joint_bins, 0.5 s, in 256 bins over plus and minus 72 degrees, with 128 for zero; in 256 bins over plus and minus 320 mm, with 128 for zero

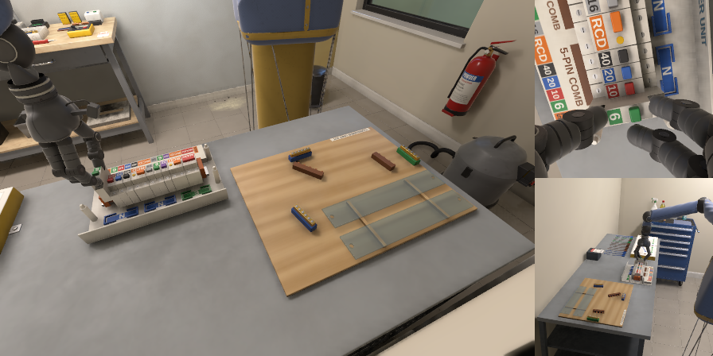R joints 109 59 -124 95 -71 7 119, 763 -535 967, 3 1 -100, 100 8 3, 28, tips 0 -27 176, 15 33 179, -15 14 174. Torso joints 763. Base. Camera 1186 -134 1337, -70 1 -71, 5 100 -3

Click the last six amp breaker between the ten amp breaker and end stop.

127 128 128 128 128 128 128 22 128 128 128 128 128 128 128 128 128 128 128 128 128
